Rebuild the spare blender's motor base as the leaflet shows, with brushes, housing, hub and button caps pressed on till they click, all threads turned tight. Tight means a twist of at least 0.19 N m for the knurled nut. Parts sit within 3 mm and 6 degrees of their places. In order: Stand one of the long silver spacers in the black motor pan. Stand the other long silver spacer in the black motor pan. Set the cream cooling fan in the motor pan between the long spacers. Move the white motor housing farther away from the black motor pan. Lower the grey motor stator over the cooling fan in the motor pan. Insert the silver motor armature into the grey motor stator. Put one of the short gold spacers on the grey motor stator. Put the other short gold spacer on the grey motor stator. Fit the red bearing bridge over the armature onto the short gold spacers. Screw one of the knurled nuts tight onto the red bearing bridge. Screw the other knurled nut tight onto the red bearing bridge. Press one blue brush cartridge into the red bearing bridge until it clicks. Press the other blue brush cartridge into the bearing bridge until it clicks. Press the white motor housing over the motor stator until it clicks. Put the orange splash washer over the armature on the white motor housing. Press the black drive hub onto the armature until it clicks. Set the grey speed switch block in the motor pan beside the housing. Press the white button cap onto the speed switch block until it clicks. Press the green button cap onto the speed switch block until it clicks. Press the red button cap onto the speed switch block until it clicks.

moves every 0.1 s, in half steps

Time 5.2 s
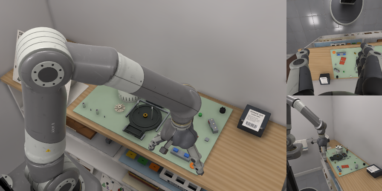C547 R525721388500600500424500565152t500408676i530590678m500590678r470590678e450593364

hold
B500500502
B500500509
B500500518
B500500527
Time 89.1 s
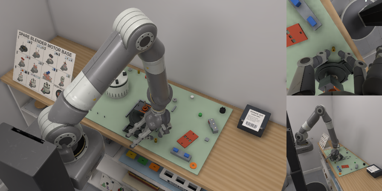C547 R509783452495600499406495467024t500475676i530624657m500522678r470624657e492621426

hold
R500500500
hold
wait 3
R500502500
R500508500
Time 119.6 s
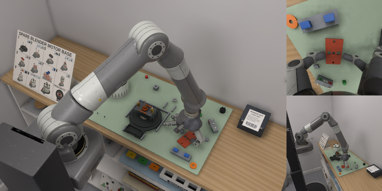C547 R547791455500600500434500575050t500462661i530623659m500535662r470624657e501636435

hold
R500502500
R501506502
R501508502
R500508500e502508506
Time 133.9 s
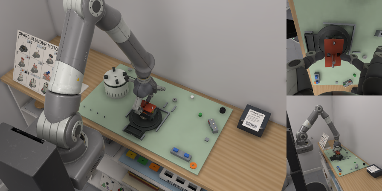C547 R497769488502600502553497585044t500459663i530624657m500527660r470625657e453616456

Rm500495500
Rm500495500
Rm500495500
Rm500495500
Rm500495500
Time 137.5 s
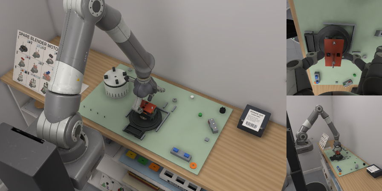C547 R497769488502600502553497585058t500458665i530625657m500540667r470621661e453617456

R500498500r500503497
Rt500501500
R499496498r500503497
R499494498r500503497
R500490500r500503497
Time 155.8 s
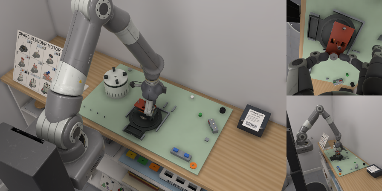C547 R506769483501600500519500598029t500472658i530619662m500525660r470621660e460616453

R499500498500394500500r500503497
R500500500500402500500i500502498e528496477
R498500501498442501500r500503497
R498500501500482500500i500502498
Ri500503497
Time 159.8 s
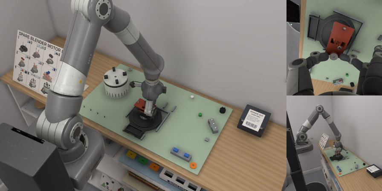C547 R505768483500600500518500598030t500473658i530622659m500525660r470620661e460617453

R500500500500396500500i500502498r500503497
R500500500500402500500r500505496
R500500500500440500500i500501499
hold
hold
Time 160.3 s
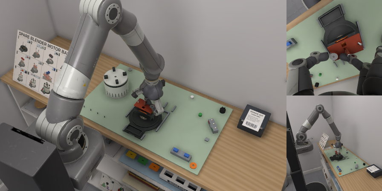C547 R505769483500600500453500588030t500473658i530624657m500525660r470625657e467616447

R499498498500502500500
Rt500504500m500496500
R500500500t500505500m500495500
Rm500495500
Rt500499500m500495500
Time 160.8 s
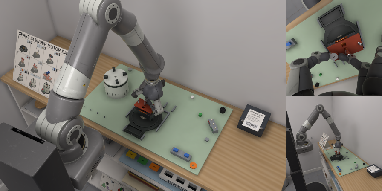C547 R505769483500600500453500588023t500476658i530625657m500521660r470625657e466615447

Rt500498500m500495500
Rt500501499i500499501m500497498r500499501
Rt500505498i500495505m500493496r500495505
Rt500508496i500493506m500489493r500493506
R500500500500506500500t500508496i500492506r500492506
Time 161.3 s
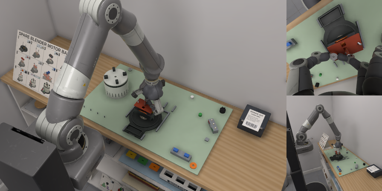C547 R505769483500600500453500588020t500476657i530620661m500519659r470620661e466616448

R500500500500546500500t500509497i500491507m500488494r500491507e482502515
R500498500500588500500t500507498i500494504m500490496r500494505
R500498500500606500500t500506499i500497502m500491497r500497502
R500500500500608500500t500506498m500490496r500498501
R500500500500610500500t500507497i500502499m500488494r500498501e463510533
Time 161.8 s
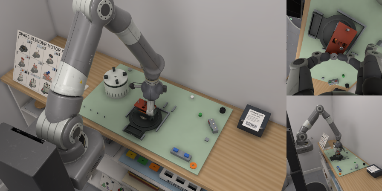C547 R506769483500600500527500596019t500477657i530606672m500519660r470609670e460617453

R500500500500610500500t500508496m500487493r500496502
R500500500500608500500t500509496m500486493r500495503
R502500499500600500500r500495503
R500500500500562500500r500495502
R501500502
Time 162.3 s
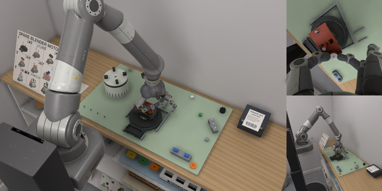C547 R506769482500600500593500538018t500477657i530608670m500518660r470602674e451620461

Rr500497501
Rr500495502
R501500502499506498500t500506497m500490495r500496502
R500500500499546498500t500502499m500496499r500499500e475512518
R500500500500578500500t500499500m500501500r500503499
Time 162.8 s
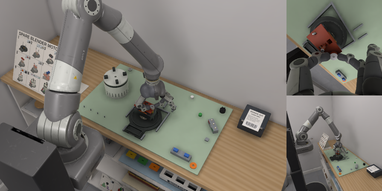C547 R506769482500600500597500522019t500477657i530608670m500519660r470596676e449621462

R501500502500552500500t500498500m500502500
R500500500500504500500t500497500m500503500
R502500499500450500500t500496500m500503499
R500500500500410500500
R500500500500394500500t500499500i500506496m500503500r500509494
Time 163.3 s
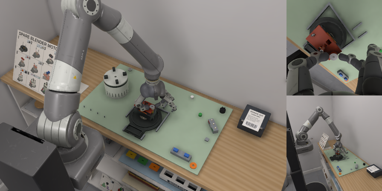C547 R506769483500600500594500535027t500473657i530608670m500523660r470600674e450620461

R500500500500392500500i500508494r500516490
R500500500500394500500i500508494r500516490e531488474
R498498501500396500500i500508494r500514490
R496500501500394500500i500509493r500510492
R500500500500396500500i500507494r500507494
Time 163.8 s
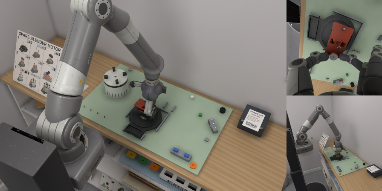C547 R505769483500600500518500598029t500473657i530620661m500525660r470620661e460617453

R499500498498396501500
R500500500500402500500r500502498
R501498502500440500500i500501499
R500498500r500501499
R498500501500498500500
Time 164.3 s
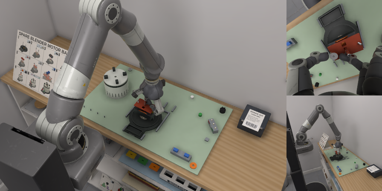C547 R506768483500600500453500588029t500473657i530623658m500525660r470624657e466616448

Ri500502498
Ri500502498
Rt500504501m500496500
Rt500505501m500495500
Ri500502498m500495500
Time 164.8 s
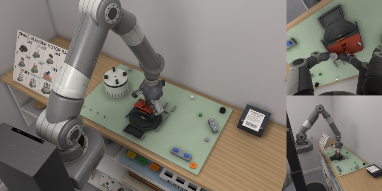C547 R505769483500600500453500588024t500475658i530623659m500522660r470624657e466616448

Rt500499500m500495500
Rt500499499m500499500
Rt500502498i500501499m500495498r500498502
Rt500507497i500498502m500491495r500494505
Rt500509496i500494505m500488493r500493506
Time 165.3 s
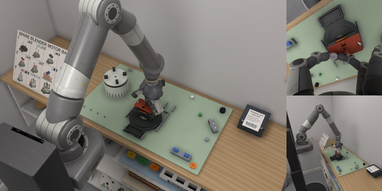C547 R505769483500600500453500588020t500475658i530621661m500519660r470622659e466616448

R500500500500508500500i500492506m500489494r500492506
R500500500500548500500t500509496i500492506m500488494r500492506
R500498500500588500500t500508497i500494504r500492506
R500498500500606500500t500508497i500498501r500492505e464506530
R500500500500610500500r500492505
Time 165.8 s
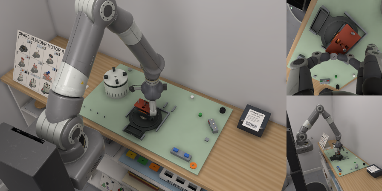C547 R506769483500600500507500600018t500477657i530606672m500518659r470610668e461616452

R500500500500610500500i500502498r500492505
R500500500500608500500r500492505
R500498500500608500500r500492504
R500500500500600500500e459516532
R501500502499562498500r500495502
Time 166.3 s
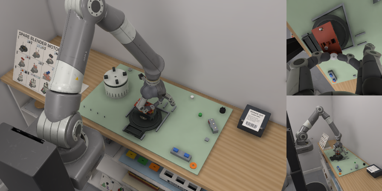C547 R506769482499600500589501546018t500477657i530602674m500518659r470598675e452620460

hold
hold
R501498502502498499500
hold
R500500500500498500500
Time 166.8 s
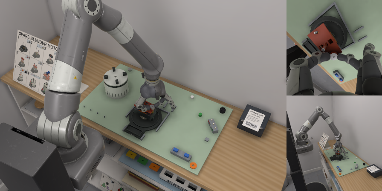C547 R506769482500600500593500537018t500477657i530602674m500518659r470596676e450620461

R500500500500506500500t500506498i500505497m500490496r500499501
R500500500500544500500t500502499i500502499m500497499r500499500
R500500500500578500500t500499500i500501500m500501500r500500499
R501500502500554500500t500498500m500502500r500501500
R500500500500504500500t500496500m500503500r500501500
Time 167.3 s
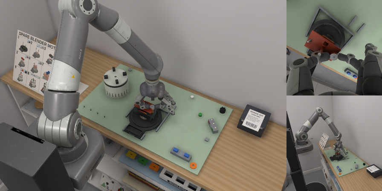C547 R506769483500600500600500499021t500476658i530602674m500520660r470596675e446623464

R501500497498450501500t500496500i500498501m500503499
R502500499498410501500i500503499m500504500r500505498
R501500502500394500500t500499500i500512492r500515492
R499498503502392499500i500512492r500518489
R498498501500394500500i500515489r500519487
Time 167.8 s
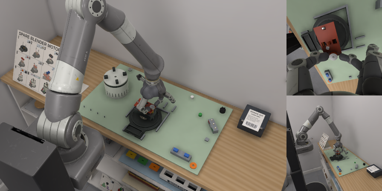C547 R506769483500600500572500570029t500472657i530610669m500524660r470609669e455619457

R500500500500394500500i500511491r500514489e532490476
R500500500500396500500i500506495r500510492
R498500501500396500500i500505496
R497500499500394500500i500504496
R499500498500402500500i500505496r500501499
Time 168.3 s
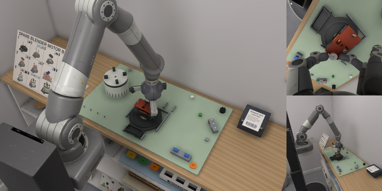C547 R505769483500600500488500599029t500472657i530618663m500525660r470623658e464616450

R500500500500440500500i500506495r500501499
hold
hold
hold
Rt500504500m500496500
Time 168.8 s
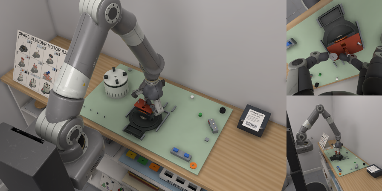C547 R505769483500600500453500588029t500472657i530624658m500525660r470624657e466616448

Rt500505500m500495500
hold
Rt500499500m500495500
Rm500499500
Rt500502499i500500499m500496498r500498502
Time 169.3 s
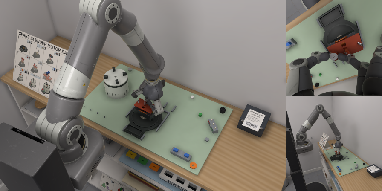C547 R505769483500600500453500588022t500474658i530624658m500519660r470624657e466615448

Rt500506497i500496503m500492495r500493506
Rt500509496i500493506m500488494
R500498500500506500500i500493506r500492506
R500498500500546500500t500506498i500494504m500492497r500492506
R502498499500588500500t500504499i500494504m500496499r500492506
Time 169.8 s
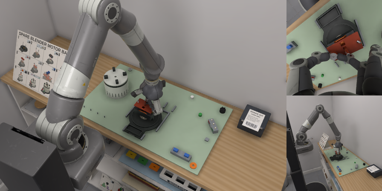C547 R505769483500600500467500594019t500476657i530613667m500518659r470615665e465616449

R502498499500606500500i500495503m500495498r500492505
R500500500500608500500t500505498i500493504m500493497r500492505e461510533
R500500500500608500500t500506498i500493504m500491496r500492505
R500500500500610500500t500507497i500493504m500490495r500492505
R500500500500610500500i500494503m500489495r500492504
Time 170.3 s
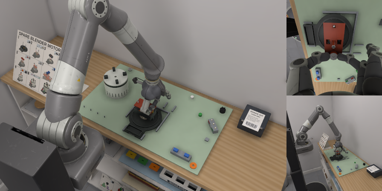C547 R506769483500600500556500583019t500476658i530604672m500518660r470604672e455618457

R500500500500600500500t500508496m500488494
R501500502500562500500i500496502r500496502
Rt500509496i500496502m500487494r500496501
Rr500497501
hold
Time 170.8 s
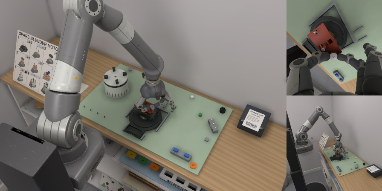C547 R506769482500600500593500537018t500476658i530597676m500518660r470595676e451620461

R499500503500506500500t500507497m500490495
R500500500500544500500t500502499i500501500m500496499
R500500500498576501500t500499500m500501500e464520528
R498500501498552501500t500498500m500502500
R499500503500504500500t500497500m500503500
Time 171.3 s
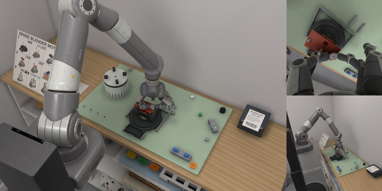C547 R506769483500600500600500500022t500475658i530597676m500520660r470595676e446623464

R502500499500450500500t500495500m500503499
R502500499500410500500t500497500m500503499
R500500500500394500500t500499500i500510494m500504500r500512494
R498500501500394500500t500501500i500518488r500517491
R498500501500394500500i500519487r500517490
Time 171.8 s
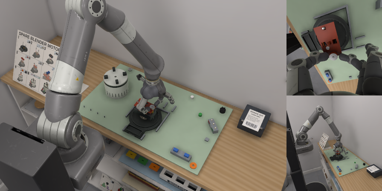C547 R506769483500600500572500569030t500472658i530606671m500524660r470604671e455619458

R500498500500394500500i500516489r500516489
R500498500500394500500i500510492r500513491e530490476
R500500500500394500500i500507495r500510493
R498500501500396500500r500506495
R499500498500402500500i500505496r500502498
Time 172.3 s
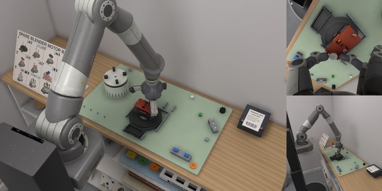C547 R505769483500600500478500598029t500472658i530621660m500525660r470623659e464616450

R499500498500440500500r500502498
Rr500503497
R499500503500500500500i500501499
hold
hold
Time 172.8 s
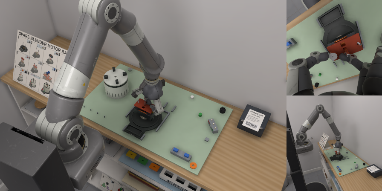C547 R505769483500600500453500588029t500472658i530625657m500525660r470622659e466616448

hold
hold
Rt500505500m500495500r500503498
hold
Rt500499500m500495500
Rt500498500m500495500
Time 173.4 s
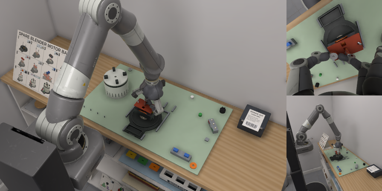C547 R505769483500600500453500589023t500475658i530625657m500521660r470624657e466616448

Rm500495500
R500500500m500495500
Rt500503499i500499500m500498499r500500501
Rt500506498i500496504m500494496r500494505
Rt500509496i500493506m500489493r500493506
